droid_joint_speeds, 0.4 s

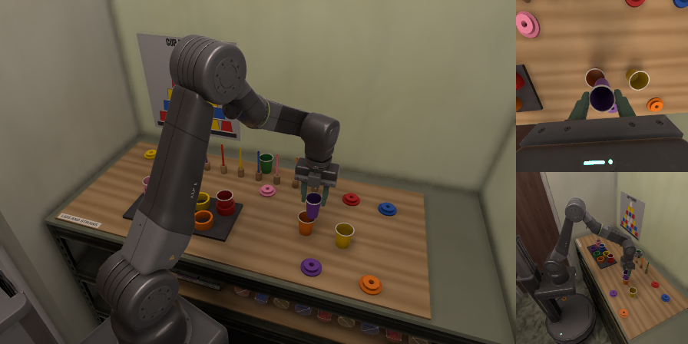R joints 6 38 82 0 60 -23, 567 -124 157, 1 0 -100, 29 -96 0, 46. Torso joints 475. Base. Camera -145 -439 826, 65 47 -60, 58 -82 -1

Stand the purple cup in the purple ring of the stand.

[-0.44, -0.24, 0.42, 0.00, -0.18, 0.44, 0.60, 0.000, 0.000, 0.000, 0.000]
